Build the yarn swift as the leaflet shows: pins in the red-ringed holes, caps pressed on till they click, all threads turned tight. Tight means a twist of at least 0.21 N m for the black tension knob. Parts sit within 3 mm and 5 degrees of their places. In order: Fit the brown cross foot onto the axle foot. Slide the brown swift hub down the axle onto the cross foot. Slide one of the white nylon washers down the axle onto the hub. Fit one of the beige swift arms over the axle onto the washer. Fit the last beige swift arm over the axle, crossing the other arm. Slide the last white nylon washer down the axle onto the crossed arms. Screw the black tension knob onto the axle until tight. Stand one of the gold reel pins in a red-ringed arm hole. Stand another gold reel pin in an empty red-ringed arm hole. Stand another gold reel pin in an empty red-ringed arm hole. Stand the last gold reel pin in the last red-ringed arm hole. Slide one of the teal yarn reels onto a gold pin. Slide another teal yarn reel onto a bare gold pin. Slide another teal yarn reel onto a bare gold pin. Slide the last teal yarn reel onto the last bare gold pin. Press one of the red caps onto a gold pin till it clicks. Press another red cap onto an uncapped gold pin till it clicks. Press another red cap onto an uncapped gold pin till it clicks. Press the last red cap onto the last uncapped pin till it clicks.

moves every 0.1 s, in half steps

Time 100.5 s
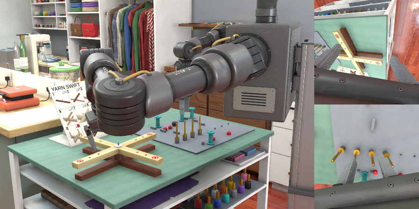C514 R531619681500600500543500590047e582528704 L465597525508587548409526468110e480547435

L503494540497520511500e468492541
L502496530497516508500e476488530
L501496521499512507500
L500496511499506504500
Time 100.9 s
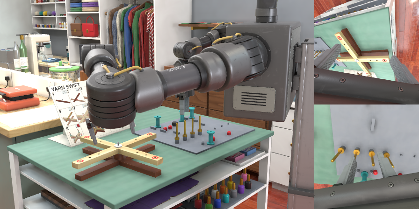C514 R531619681500600500543500590047e582528704 L465596531508588546405521477110e475545441

L501498504
L500500500500502500500
hold
L500500500
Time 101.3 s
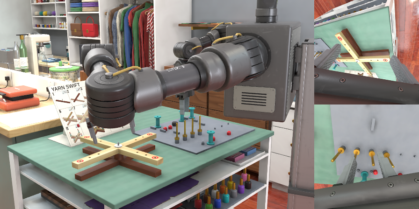C514 R531619681500600500543500590047e582528704 L465596531508588546404520478110e475545442

hold
L501500501
L503500508500502500500
L504504524500508500500e485498524
L507508544500516500500e473498544
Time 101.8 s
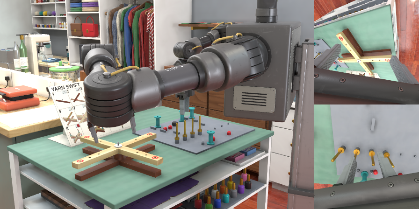C514 R531619681500600500543500590047e582528704 L466597534510588546404520482110e473545444

L510510564500524497500e465494561
L513512578499530499500e458486579
L517516588496536501500e455480596
L522518592493540504500e455472613
